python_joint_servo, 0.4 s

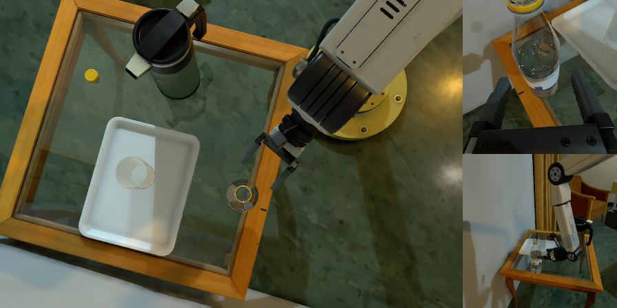R joints -20 109 91 -1 -85 0, 457 129 617, 85 32 -43, 35 -94 0, 68. Camera 545 161 1543, -6 -10 -99, -88 47 0
arm.servo_j([-0.351, 1.904, 1.588, -0.011, -1.481, 0.000])
arm.gripper.move(0.068)

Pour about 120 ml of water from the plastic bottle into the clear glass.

arm.servo_j([-0.359, 1.913, 1.565, -0.004, -1.472, 0.003])
